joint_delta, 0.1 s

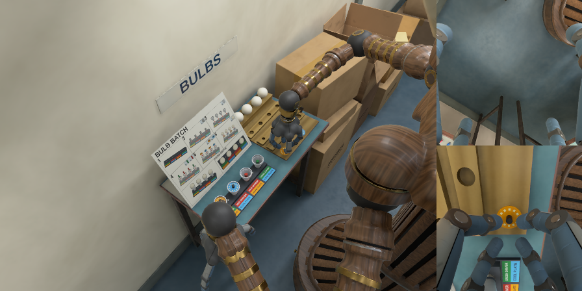R joints 38 71 -107 119 65 -85 -52, 515 -65 54, 0 0 -100, -72 69 0, 35, tips 0 -27 179, 27 0 179, 0 27 179, -27 0 179. L joints -66 -66 102 139 82 -116 111, 318 538 261, 0 0 -100, 0 -100 0, 195, tips 0 110 179, 110 0 179, 0 -110 179, -110 0 179. Torso joints 356. Base. Camera 52 723 1219, 48 -40 -78, -74 -66 -11

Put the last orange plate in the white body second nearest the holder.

R504488483489482512494493t500504500i495500500m500495500r505500500 B500500500
